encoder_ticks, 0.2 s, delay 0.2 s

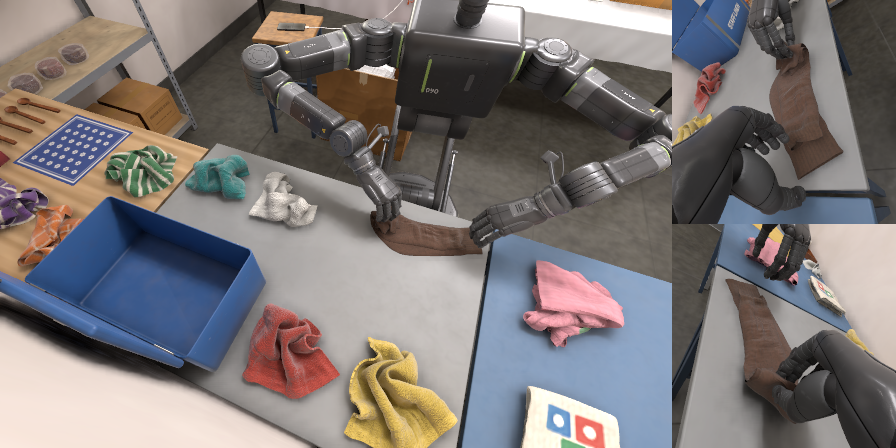R joints 99 57 -101 123 70 -33 17, 457 -97 825, 11 17 -98, 54 82 20, 3, tips 16 41 122, 20 59 125, 4 59 124, -13 54 122, -27 55 109. L joints 88 56 -77 107 102 -62 -28, 478 160 851, 0 0 -100, -26 97 0, 55, tips 14 -12 125, 21 -82 125, 4 -82 126, -13 -82 122, -28 -85 109. Torso joints 182. Base. Camera 964 -108 1514, -53 -14 -84, -25 97 0
3172,2698,902,3444,2848,1671,2244,3,16,41,122,20,59,125,4,59,124,-13,54,122,-27,55,109,3054,2681,1176,3262,3204,1338,1728,55,14,-12,125,21,-82,125,4,-82,126,-13,-82,122,-28,-85,109,182,0,0,2048

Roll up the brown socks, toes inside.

3248,2593,902,3368,3009,1518,2163,0,18,63,112,20,42,119,5,52,121,-13,53,122,-27,55,109,3054,2681,1176,3263,3204,1338,1729,55,15,-11,125,21,-82,125,4,-82,126,-12,-83,122,-28,-85,109,182,0,0,2048
